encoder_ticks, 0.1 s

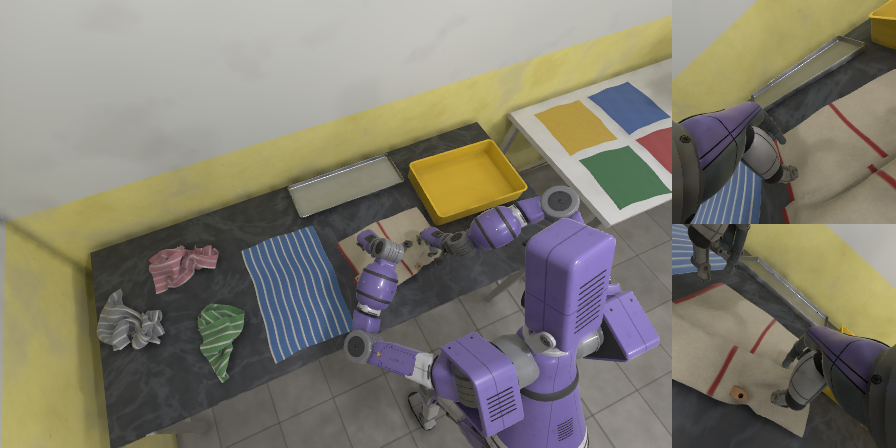R joints 130 18 -125 110 -131 58 -76, 508 4 80, 0 0 -100, 99 13 0, 26, tips 14 19 124, 15 76 125, 6 43 74, -10 40 66. L joints 70 39 -39 106 30 -88 46, 575 203 109, 1 0 -100, -99 -13 -1, 25, tips 15 -19 125, 15 -74 125, 6 -43 74, -10 -40 66. Torso joints 429. Base. Camera 98 532 1308, 45 -19 -87, -38 -92 0
3525,2255,631,3298,558,2711,1179,26,14,19,124,15,76,125,6,43,74,-10,40,66,2839,2494,1604,3254,2392,1050,2577,25,15,-19,125,15,-74,125,6,-43,74,-10,-40,66,429,0,0,2048

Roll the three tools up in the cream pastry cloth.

3535,2254,638,3221,616,2679,1112,28,15,17,124,15,76,125,6,44,75,-10,40,65,2860,2465,1595,3193,2385,1068,2557,25,15,-19,125,15,-74,125,6,-43,75,-10,-40,66,429,0,0,2048
